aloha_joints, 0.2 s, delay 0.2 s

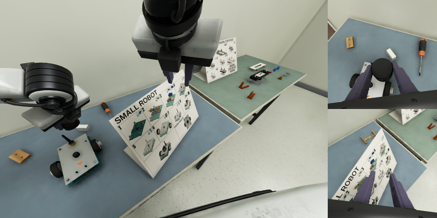R joints 139 22 -100 114 -76 96 115, 417 -116 1202, 50 -28 -82, -50 -87 0, 38. L joints 114 42 -110 123 -107 102 128, 464 279 1053, 39 49 -78, 78 -63 0, 51. Torso joints 398. Base. Camera 149 -16 1369, 68 -14 -72, -20 -98 0
[1.984, 0.732, -1.919, 2.143, -1.875, 1.778, 2.228, 0.40, 2.425, 0.386, -1.754, 1.995, -1.334, 1.683, 2.002, 0.29, 0.398, 0.000, 0.000, 0.000]

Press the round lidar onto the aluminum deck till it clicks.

[1.851, 0.752, -2.076, 2.281, -1.998, 1.793, 2.566, 0.32, 2.426, 0.386, -1.754, 1.995, -1.334, 1.684, 2.002, 0.29, 0.398, 0.000, 0.000, 0.000]
